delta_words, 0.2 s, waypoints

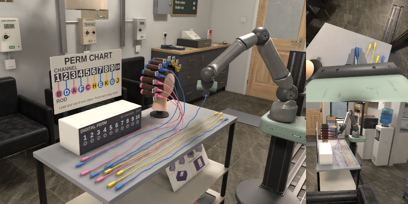R 337 481 1598, 15 71 69, 98 0 -21, 11. Base. Camera 1429, 1 32 95, 100 -4 0

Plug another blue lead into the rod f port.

R left 26 up 34 near 20 ccw 9 close 11 B500500500
